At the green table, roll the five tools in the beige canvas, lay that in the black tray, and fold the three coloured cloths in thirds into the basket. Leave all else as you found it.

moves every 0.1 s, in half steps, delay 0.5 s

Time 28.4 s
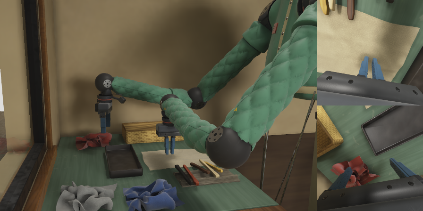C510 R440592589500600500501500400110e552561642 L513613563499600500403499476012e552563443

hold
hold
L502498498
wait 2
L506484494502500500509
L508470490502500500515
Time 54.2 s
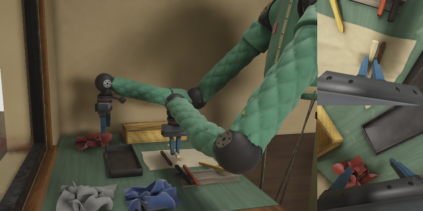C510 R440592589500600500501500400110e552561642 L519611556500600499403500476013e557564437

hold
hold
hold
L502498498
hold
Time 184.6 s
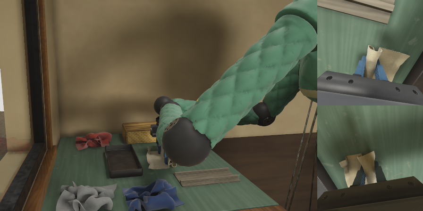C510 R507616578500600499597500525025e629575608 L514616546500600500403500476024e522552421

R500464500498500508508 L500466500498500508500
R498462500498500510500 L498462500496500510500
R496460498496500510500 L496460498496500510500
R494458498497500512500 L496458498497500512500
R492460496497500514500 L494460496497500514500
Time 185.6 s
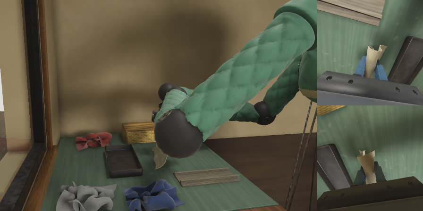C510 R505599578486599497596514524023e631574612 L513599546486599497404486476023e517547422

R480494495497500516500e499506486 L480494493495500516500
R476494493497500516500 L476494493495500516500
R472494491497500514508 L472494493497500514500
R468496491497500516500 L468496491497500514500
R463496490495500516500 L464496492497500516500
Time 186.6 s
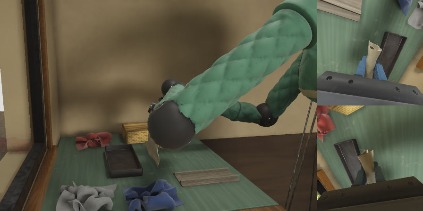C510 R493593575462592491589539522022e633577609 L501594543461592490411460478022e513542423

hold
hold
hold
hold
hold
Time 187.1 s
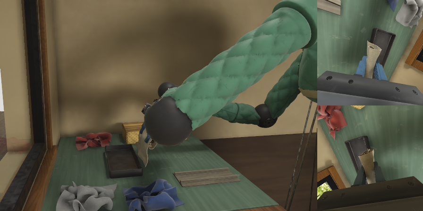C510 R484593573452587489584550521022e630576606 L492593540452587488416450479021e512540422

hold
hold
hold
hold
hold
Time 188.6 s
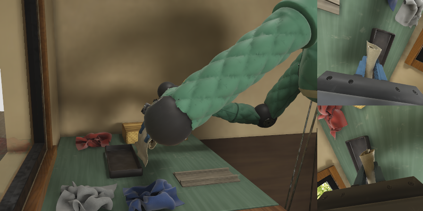C510 R484593572452587489584550521021e630576606 L492593540451587487416450479021e512540422

hold
hold
hold
hold
hold
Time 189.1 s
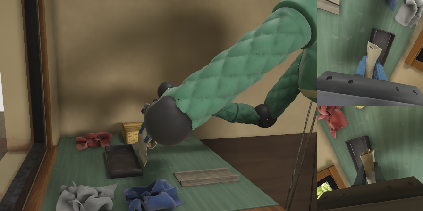C510 R484593572452587489584550521021e630576606 L492593540451587487416450479021e512540422

hold
hold
hold
hold
hold
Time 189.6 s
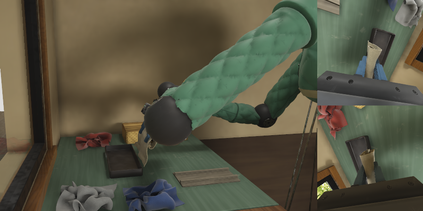C510 R484593572452587489584550521021e630576606 L492593540452587487416450479021e512540422

hold
hold
hold
hold
hold
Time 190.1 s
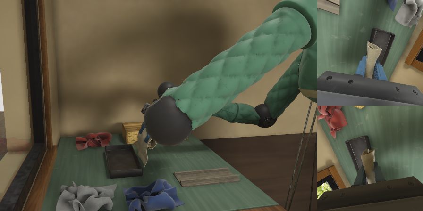C510 R484593572452587489584550521021e630576606 L492593540452587487416450479021e512540422

hold
hold
hold
hold
hold
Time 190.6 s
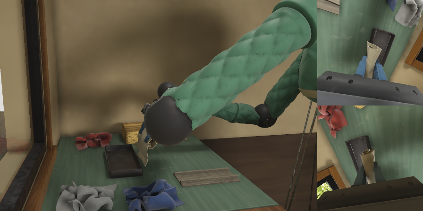C510 R484593572452587489584550521021e630576606 L492593540452587488416450479021e512540422

hold
hold
hold
hold
hold
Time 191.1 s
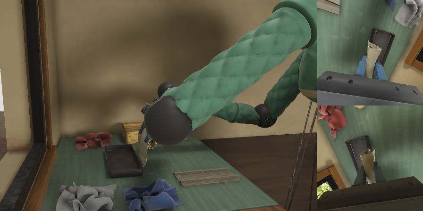C510 R484593572452587489584550521022e630576606 L492593540451587487416450479021e512540422

hold
hold
hold
hold
hold
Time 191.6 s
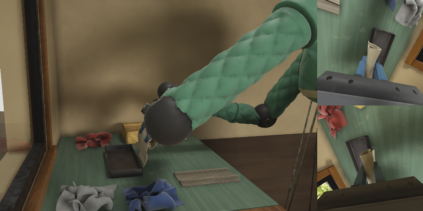C510 R484593572452587489584550521021e630576606 L492593540452587488416450479021e512540422

hold
hold
hold
R490500496498500504500 L490500496500500504500
R476504493498500506500 L476504493498500506500
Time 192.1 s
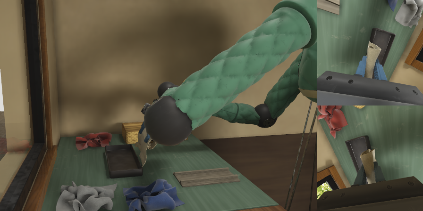C510 R484593572452587489584550521021e630576606 L492593540452587488416450479021e512540422

R470508491498500506500 L468508491498502506500
R470510491498500506500 L468510491
R470512491498500506500 L472510493500500504500e494492500
R472512493 L472510493498500506500
R472512493500498504500 L472512495498500506500
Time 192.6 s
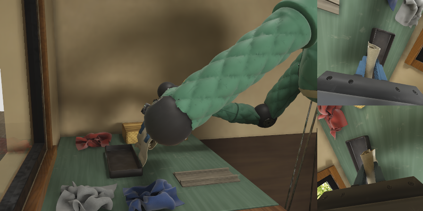C510 R482594572451586488584551521021e629576605 L490594540450586487417449479021e512540421

R474514493500498506500e477494479 L474514495500500504500
R474516493498500506500 L474516493500500504500
R474518491 L474518493498500506500
R474520493500500504500 L474522493
R476524495500500504500 L476524495500502504500
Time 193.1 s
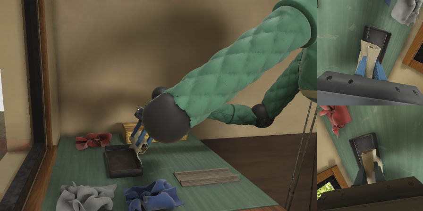C510 R474597570447584487582554520021e624575602 L481597538447583486419445480021e511538420

R478524495498500504500 L478522495
R478520493 L478520495500500504500
R480514495500500502500 L480514495
R484512495500500502500 L482512495
R484510495 L484510495500500502500
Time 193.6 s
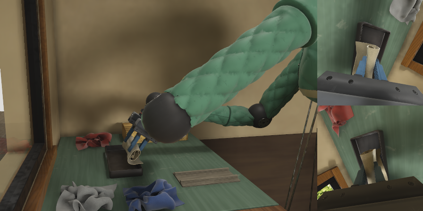C510 R466603568444582486579558520021e621575597 L474603536444582486421442480021e511538420

R484510495500500502500 L484510495
R484508497 L484508497498500502500
R486506497 L486506497
R486506497500500502500 L486508497500500502500
R488506497 L488504497
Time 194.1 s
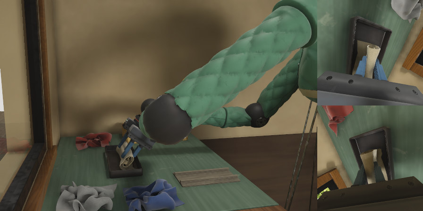C510 R460609566442580485578559519022e616573594 L468609534443581486422441480021e512539419

R494508498 L494502498
hold
hold
hold
L502500500498502500508
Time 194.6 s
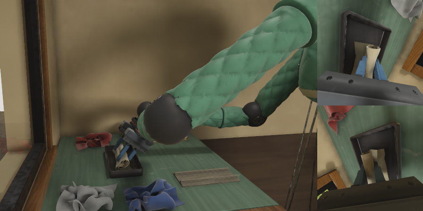C510 R456611565441580486577561520022e613571592 L463611533441580485423439480022e512539420

R502504498500500498508
L502500500500500500500
R504500498500500500500
hold
hold
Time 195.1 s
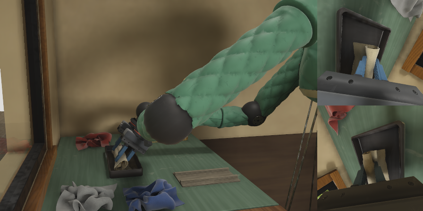C510 R455611565441579485577561520023e613571592 L463611533441579485423439480022e511538420

hold
hold
R504498500500500500508
hold
hold
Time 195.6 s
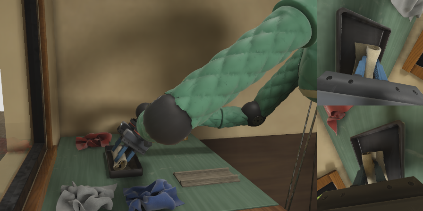C510 R455612565441580486577561520024e613571592 L462612533441579485423439481023e512539420

hold
R506498500496500506500 L506496502498500506500
R510498500496500510500 L510496502497500512500
R512498501496500510500 L510496504497500512500
R508498502496500508500 L508494502496500508500
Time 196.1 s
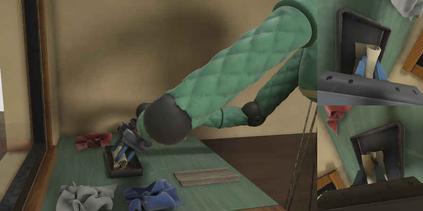C510 R455612565441580486577561520024e613572592 L463612533441579485423439481023e512539420

L504494502
R502498500500500502490 L500494500500500502515
R500496500 L500494500
R500494500500500500514 L500492500500500500513
R500492500500500500512 L500490500
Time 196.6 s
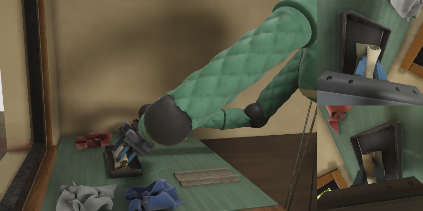C510 R456612565437576484573565518024e617574593 L464612533436575484427434482023e512540421

R500492500500500500519 L500496500500500500503
R502498500 L498494500
R500496500500500500506 L498492500500500500508
R500496500 L500492500
R502494502 L502492500
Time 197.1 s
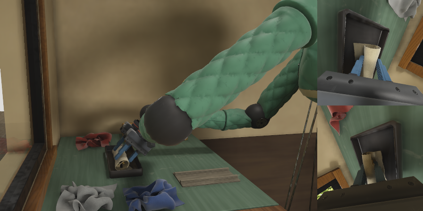C510 R456611565435575484572567518029e617574593 L463610533435574484428433482038e512539421

R506490502 L504488500
R510484502500500498500 L508484502
R516480503 L516480503500500498500e492492506
R520476505500500498500 L522478505500500496500
R524476507502500496500e500498502 L524474507502500496500
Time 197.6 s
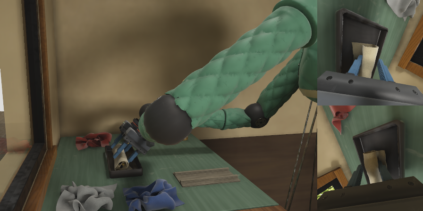C510 R455610565435575484572567518044e616574593 L463610533435574484428433482044e512539420

R526472505502500494500 L526474507502500494500
R526472505502500494500 L526472505502500494500
R524472505502500492500 L526472505502500492500
R522472507502500490500 L524472505502500492500
R522468507502500490500 L522470505502500490500
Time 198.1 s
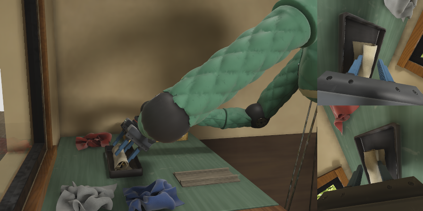C510 R458606566437576484574565518044e618574595 L466606534437576484426435482044e510537420

R524468505503500488500 L522468505503500486500
R524464503503500484500 L522464505503500484500
R522462505505500482500 L524464505503500482500
R522458507505500480500 L524460507505500480500
R524460505505500476500 L524460507505500478500
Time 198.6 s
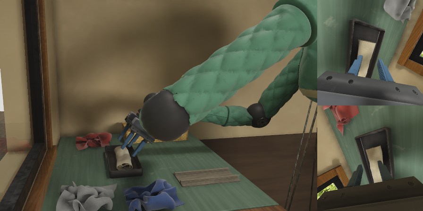C510 R464600567443581485578559519044e619574598 L472599535442580486422440481044e510536419

R522460505505500476500 L522460505505500478500
R516472503 L516474503503500484500
R508490502502500494500 L508488502
hold
hold
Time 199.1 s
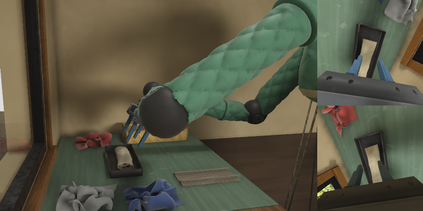C510 R470591569456589489586546521044e614569601 L477590537456589489414454479044e509533417

hold
hold
hold
hold
hold
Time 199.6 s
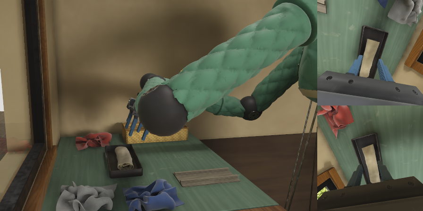C510 R472587569464593491590537522044e611566602 L480586537464593491410463478044e509533417

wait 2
R514496497498504498500 L501496486498508496500
R526496493498508494497 L501496472498516492497
R532494491498512494500e501510482 L498494462498518490500
R528492489498512494500 L498496464495518488500
R530494489498514492500 L498496464495520488500
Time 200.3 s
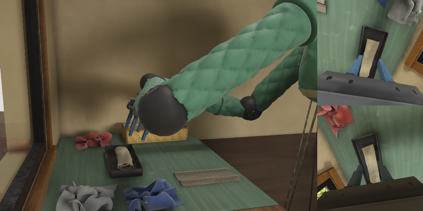C510 R472587569464593491590537522044e611567602 L480586537464593491410463478044e509533417

R528494489498514492500 L499496468496520490500
R530496489498514492500 L499496468498520490500
R527496487498512492497 L501496468498520490500
R527496485498514494500 L501496468498520490500
R527496481498514494500 L501496470498520490497
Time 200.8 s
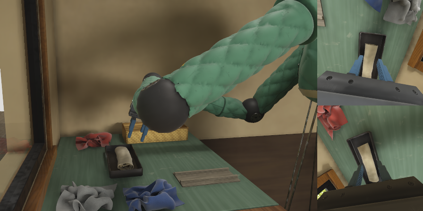C510 R478586567468594492593533513041e614570600 L479586530470595493405470492041e509527408

R525498481498514494500 L499496470498520490500
R523496481498516494500 L499496470498520492500
R523496481498516494500 L499496472498520492500
R523496479496516494497 L501498474498520492500
R521498479496516494497 L501496474498520494500
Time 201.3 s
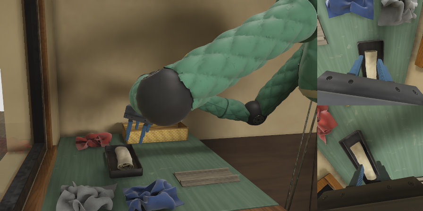C510 R484586563473596494596527501038e616573596 L478586521478597495403478511041e510521399

R521498479498516494500 L501496474498522494500
R521498475498518494500 L501498474498524494500e499480484
R521498471498520494500 L499500474498524494500
R521498471498520494500 L499500476500524494500
R521498471498520494500 L501500476500524494500
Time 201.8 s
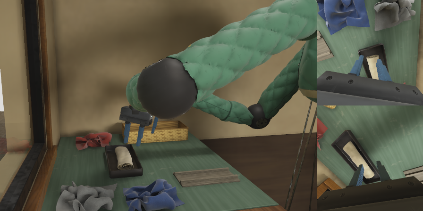C510 R490586558477597494597522486035e618575590 L477586514485599496405486529038e511516392

R521500467498522496500 L501500474498526494500
R520502465498522496500e500508450 L501502476498526494500
R520502463496524496500 L499504474500528494500
R520502461496524494500 L499506476500528496500
R522504461498524494500 L499506478500526496500
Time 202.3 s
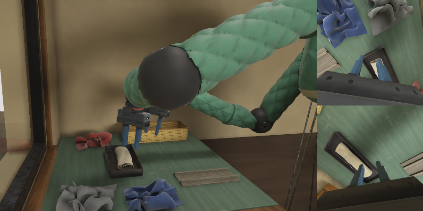C510 R495586551482598496594516470035e619578583 L477587507489599498413492548038e512510386

R520504461498524494500e497502472 L499506478498526496500
R520504461498524496500e495500480 L499506478500526496500
R520504461498524496500e493498486 L501508478500526496500
R518504461498524496500e492496496 L503508480500524496500
R516504463498522496500e488494505 L501506482500522496500
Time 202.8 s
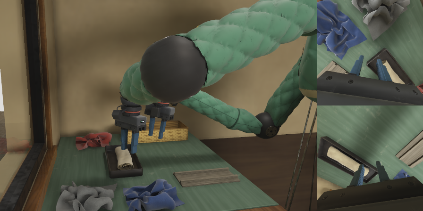C510 R500587541486599496586511450035e622582570 L476588500494600499427496569038e513507382

R516504463498522496500e488492507 L499506484500522496500
R518506461498522498500e488494503 L501508484500522498500
R520508453498526498500e492496490 L501510482500522498500
R520510445498528496500e487496489 L503512482500522498500
R517510443498526496500e484492495 L503512484502518500500
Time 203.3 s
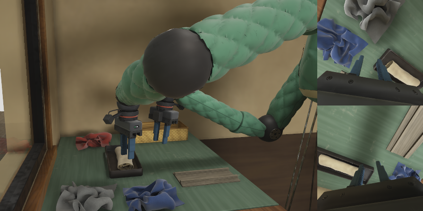C510 R504589531489599498573507432035e622582569 L476591495498600500445499583038e515504379

R516512449498524498500e484490499 L503514488500514500500
R514512455498524498500e484490499 L504512490500510500500
R514514455498522498500e484492495 L504512492500508500500
R514514455498520498500e489496484 L504512492500508500500
R514514457498520500500e489496484 L504510492500508500500
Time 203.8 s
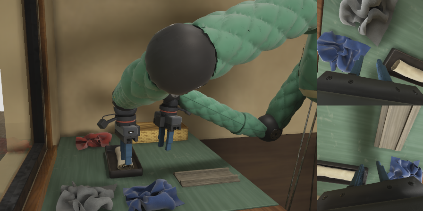C510 R508592519491600499556504417035e621582568 L475595490500600500462500593038e516502376

R512514459498518500500e486492495 L504508494500506500500
R510514463498516500500e478488505 L504508494500506500500
R509514468498514498500e476486505 L504510496
R507518472498510498500e484490495 L502510496500504502500
R507518474498506500500e491496484 L502510498
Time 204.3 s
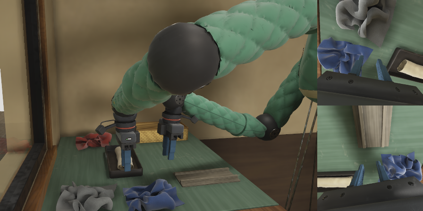C510 R511596507493600499538502408035e620581567 L476599488501600500471500596038e517503375

R507516476498506500500e490494492 L504508500500502500500
R505508486e486492499 L504504500
hold
hold
hold
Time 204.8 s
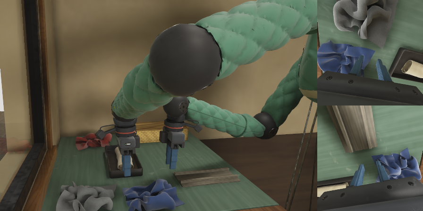C510 R513602498493600499526501404035e618580567 L476602486500600501475500597038e517503375

R506506498500488502497 L504506498
R510518496500476502500 L504516494
R512522495500472500500 L504520494498500502500
R510520498500474500497 L502518496
R508518498500478500500 L502516498
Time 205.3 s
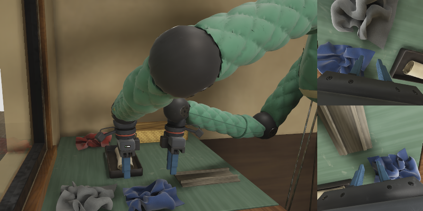C510 R514604495493600498524500403035e617579568 L476603486501600501476500597038e517504375

R506518498500482500500 L504516498
R506516498500486500500 L504514498
R504518500500488500500 L502514498
R502518500500488500500 L502512500
R502516500500490500497 L504512500
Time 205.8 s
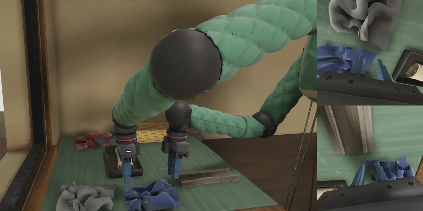C510 R515609494493600497543501410029e617579572 L476608485500600500476500597038e518505376

R504510500500494500500 L504510500
R504506500500496500500 L502508500
R502502498 L502504500
R500500498 L502502500
R498498498 L502502500
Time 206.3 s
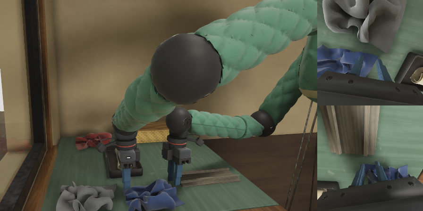C510 R516614494494600497554501416029e617578574 L476613484500600500476500597038e518507376

R496498496 L502502500
R494498496 L502502500
R494496494
hold
R500496498
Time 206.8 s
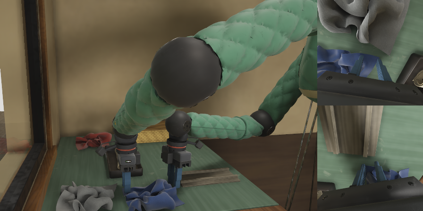C510 R516616493494600497556501417026e616578574 L476615484500600500476500597038e518508377

hold
hold
hold
R502500502502500494500 L502500500
R502504502506500490500 L502506500
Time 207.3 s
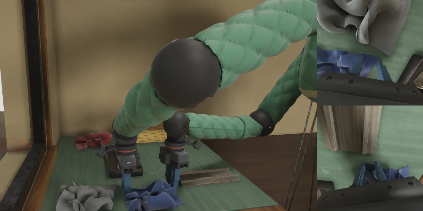C510 R514616492494600497556501417026e615578572 L476616484500600500476500597038e518509377

R500506500506500492500 L502506500
R502504500 L504506500500500500497
R502504502
L502504502
hold
hold
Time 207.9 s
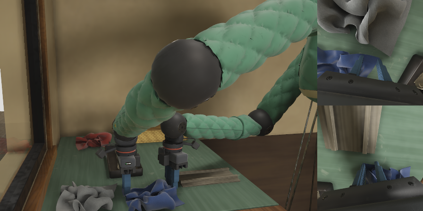C510 R514617492499600499556500417026e613576571 L476617484500600500476500597038e518509377

R502502502 L504502500
R502502502500500500496 L504502500500500500496
hold
L504502500500500500497
hold
R502500502502500500496 L504502500500500500496
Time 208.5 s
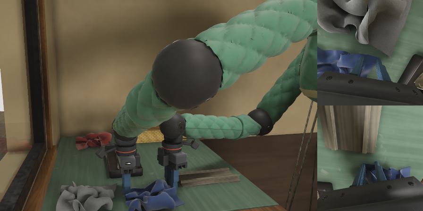C510 R514617492500600499556500417026e613576570 L476617484500600500476500597035e518509377

hold
R502502502502500500496 L502502502500500500496
hold
L504502500500500500497
hold
